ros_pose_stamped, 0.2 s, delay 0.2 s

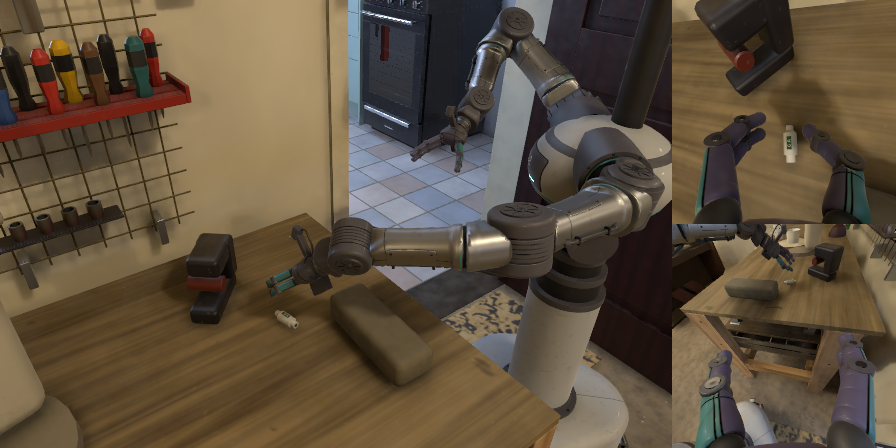R 306 -9 150, 44 79 -43, 87 -48 0, 83, tips 0 -50 96, 8 49 97, -8 49 97. L 532 331 74, 68 -25 -69, -57 -78 -27, 29, tips 0 21 96, 8 -20 97, -8 -20 97. Camera 327 932 588, 16 -83 -54, -98 -18 -2
right_pose: {position: {x: 0.3058, y: -0.0091, z: 0.1496}, orientation: {x: -0.728, y: -0.429, z: -0.460, w: 0.271}}
right_gripper: {position: 0.0832}
right_thumb: {thumb_x: 0.0000, thumb_y: -0.0498, thumb_z: 0.0961}
right_index: {index_x: 0.0076, index_y: 0.0490, index_z: 0.0969}
right_middle: {middle_x: -0.0076, middle_y: 0.0490, middle_z: 0.0969}
left_pose: {position: {x: 0.5320, y: 0.3307, z: 0.0743}, orientation: {x: -0.857, y: 0.333, z: -0.392, w: 0.006}}
left_gripper: {position: 0.0295}
left_thumb: {thumb_x: 0.0000, thumb_y: 0.0208, thumb_z: 0.0956}
left_index: {index_x: 0.0076, index_y: -0.0200, index_z: 0.0965}
left_middle: {middle_x: -0.0076, middle_y: -0.0200, middle_z: 0.0965}

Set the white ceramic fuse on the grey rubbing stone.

right_pose: {position: {x: 0.3060, y: -0.0087, z: 0.1332}, orientation: {x: -0.728, y: -0.429, z: -0.460, w: 0.271}}
left_pose: {position: {x: 0.5324, y: 0.3308, z: 0.0578}, orientation: {x: -0.857, y: 0.333, z: -0.393, w: 0.006}}
left_gripper: {position: 0.0297}
left_thumb: {thumb_x: 0.0000, thumb_y: 0.0208, thumb_z: 0.0957}
left_index: {index_x: 0.0076, index_y: -0.0205, index_z: 0.0963}
left_middle: {middle_x: -0.0076, middle_y: -0.0205, middle_z: 0.0963}
